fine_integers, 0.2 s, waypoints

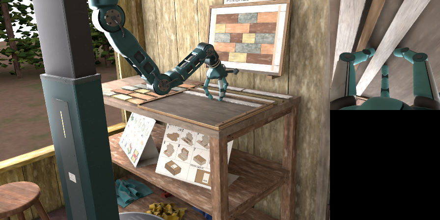R 560 -146 27, 1 -1 -100, -100 10 -2, 51, tips 0 -36 153, 28 16 152, -28 16 151. Base. Camera -708 -1062 452, 67 68 -29, 69 -72 -8
56030,-14614,2730,-21080,23227,-264,5105,0,-3619,15279,2833,1636,15170,-2821,1629,15134,0,0,0

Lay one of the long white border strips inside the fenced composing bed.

56028,-14605,2678,-21180,23125,-199,5478,0,-3674,15283,3050,1787,15170,-3056,1770,15183,15,0,-3
